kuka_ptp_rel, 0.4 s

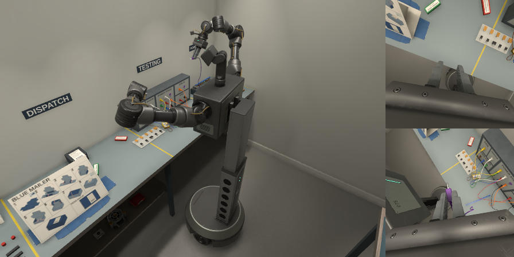R joints 154 49 -90 118 -70 54 125, 347 -195 684, 19 47 -86, 89 -45 -5, 11. L joints 141 60 -124 132 -78 10 160, 438 391 413, 28 1 -96, 4 -100 0, 30. Torso joints 917. Base. Camera -449 1110 1231, 42 -67 -61, -85 -53 0

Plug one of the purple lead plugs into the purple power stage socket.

R: PTP_REL {A1 -0.09, A2 -0.03, A3 -0.10, A4 -0.34, A5 -0.02, A6 0.19, A7 -0.73}
R: GRIP(0.0)
L: PTP_REL {A1 0.06, A2 0.09, A3 0.01, A4 0.07, A5 -0.08, A6 0.03, A7 -0.02}
SET_base({forward 0.0, left 0.0, turn_left -3.52})
